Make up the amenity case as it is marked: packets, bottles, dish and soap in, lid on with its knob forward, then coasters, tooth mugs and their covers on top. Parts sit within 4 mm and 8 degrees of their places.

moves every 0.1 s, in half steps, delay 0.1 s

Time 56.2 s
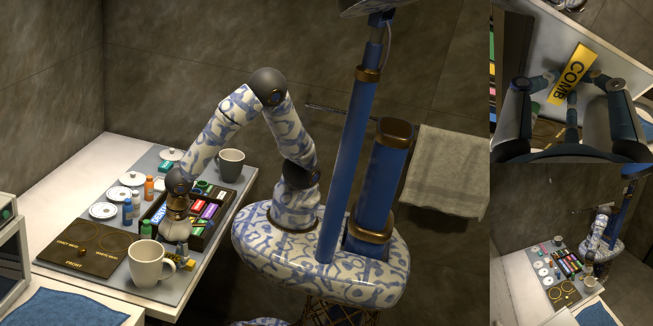C529 R478740528499600500466500406035t500472647i520513647m480513647e527613541

Rt500511496
Ri495494497m505494497
Rt500510497i496494498m504494498
Ri497494498
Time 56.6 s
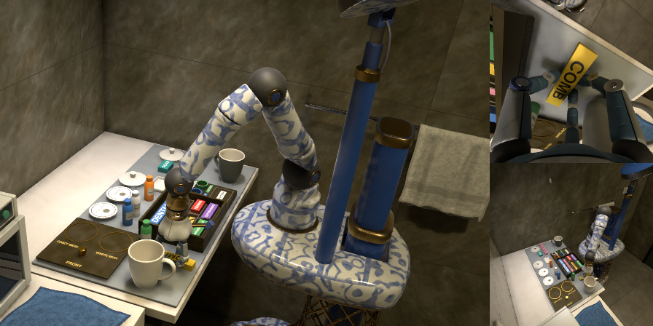C529 R478740528499600500466500406027t500472647i514511644m486511644e527613541

hold
R500496502
R500476502
R500454502500504500500
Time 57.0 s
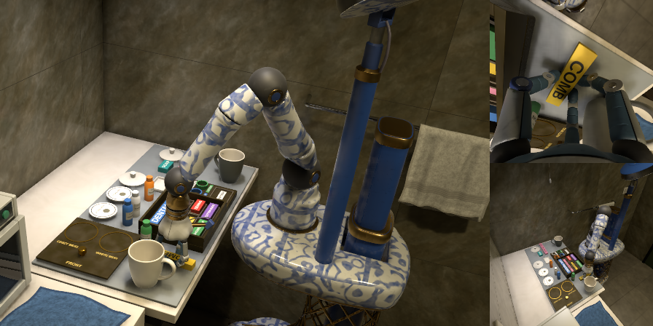C529 R478739528499600500466500406026t500472647i513511644m486511644e527613541

R501432512500516500500
R500418526502530498500
R503424540506546498500
R503438550508556497500
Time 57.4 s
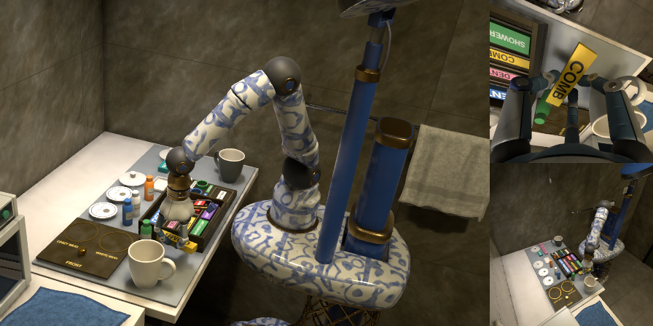C529 R478724532499600501451500413026t500472647i513511644m487511644e535608547

R503452552506560496500
R503460552506560496500
R503468552506560494500
R503474552506562494500e508496507
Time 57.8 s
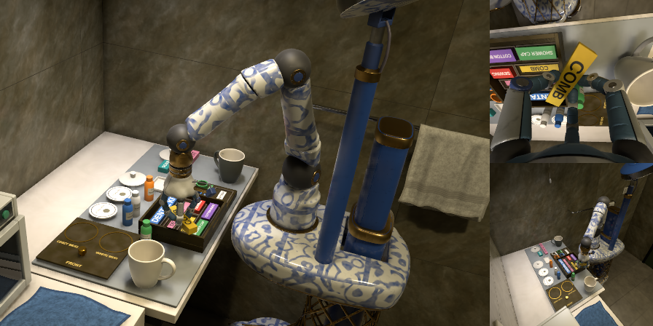C529 R479714543503600504418505442026t500472647i513511644m487511644e542604554

R503478554506562494500
R503482552504560494500
R503488554504560494500
R503500552503558492500
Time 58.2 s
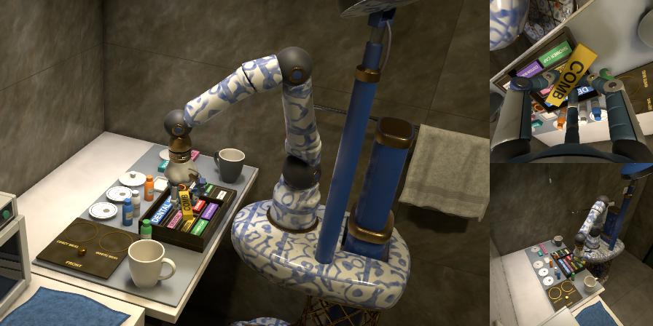C529 R480709555510599504402510485026t500472647i513511644m487511644e542603556

R503522552503558492500
R501544548502552494500
R502564532502534496500
R503572514500516498500
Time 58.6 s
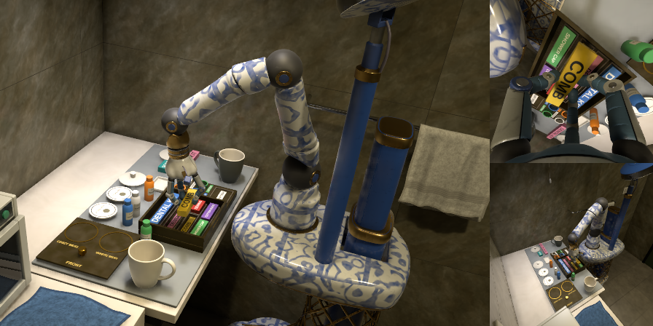C529 R481716566516599500404515525026t500472647i513511644m487511644e537605554

R502556504
R500532502e481514483
R500514500
R500506498
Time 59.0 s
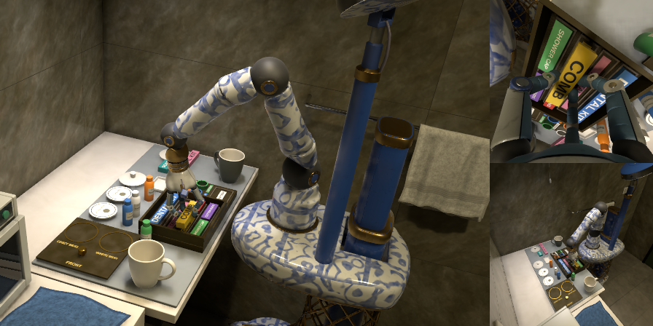C529 R481726567517599500406516529026t500472647i513511644m487511644e528610550

R500504500
hold
hold
hold
R500508502500502498500
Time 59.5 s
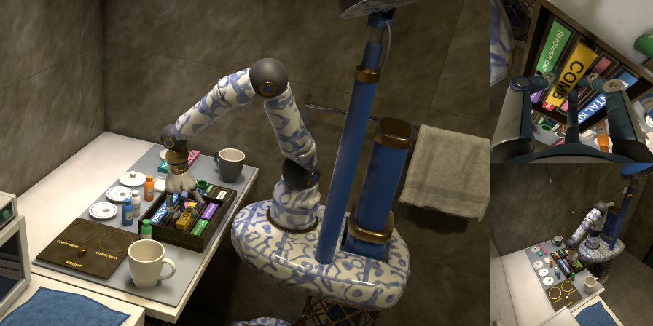C529 R481727566516599500405516528026t500472647i513511644m487511644e528610549

R500516502498502496500
R500520500
R500520500
R500516500
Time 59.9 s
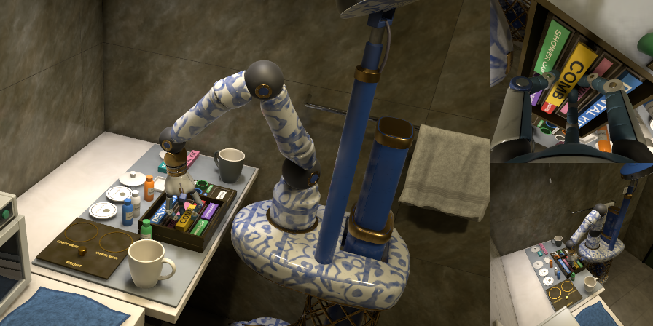C529 R481730566518598499406518529026t500472647i513511644m487511644e525612549

R496510498
R496506496
R496506496
hold
